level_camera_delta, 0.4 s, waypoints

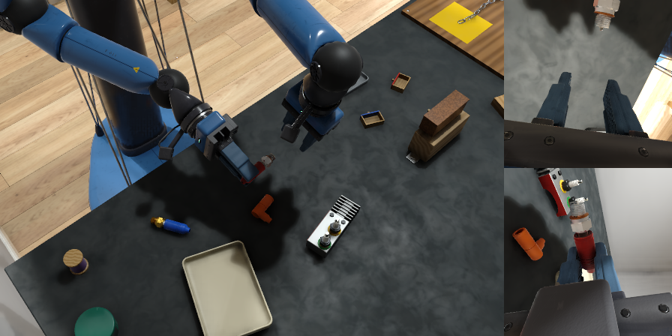R -5 771 494, 67 29 -68, 15 -95 -26, 19. L 90 759 577, -17 97 17, -68 -24 70, 40. Camera 1682, 0 83 55, 100 0 0

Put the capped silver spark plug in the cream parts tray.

R493507481532510495481 L516500514494500493554
